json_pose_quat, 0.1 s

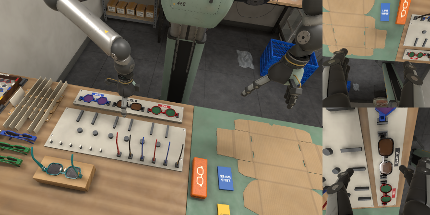R 420 -226 73, 0 0 -100, -100 0 0, 111, tips 0 -66 145, 23 99 132, 0 63 147, -23 102 129. L 486 290 327, 0 0 -100, 0 -100 0, 126, tips 0 76 145, 23 -74 147, 0 -74 147, -23 -74 147. Base. Camera 991 -34 815, -61 -4 -79, -16 98 8
{"right": {"position": [0.420, -0.226, 0.073], "rotation": [0.000, -0.707, 0.707, 0.003], "gripper": 0.111, "thumb": [0.000, -0.066, 0.145], "index": [0.023, 0.099, 0.132], "middle": [0.000, 0.063, 0.147], "ring": [-0.023, 0.102, 0.129]}, "left": {"position": [0.486, 0.290, 0.327], "rotation": [0.000, -1.000, 0.000, 0.001], "gripper": 0.126, "thumb": [0.000, 0.076, 0.145], "index": [0.023, -0.074, 0.147], "middle": [0.000, -0.074, 0.147], "ring": [-0.023, -0.074, 0.147]}, "base": [0.000, 0.000, 0.000]}

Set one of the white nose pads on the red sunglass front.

{"right": {"position": [0.467, -0.248, 0.071], "rotation": [0.001, -0.707, 0.707, 0.002], "gripper": 0.095, "thumb": [0.000, -0.058, 0.145], "index": [0.023, 0.103, 0.129], "middle": [0.000, 0.052, 0.147]}}
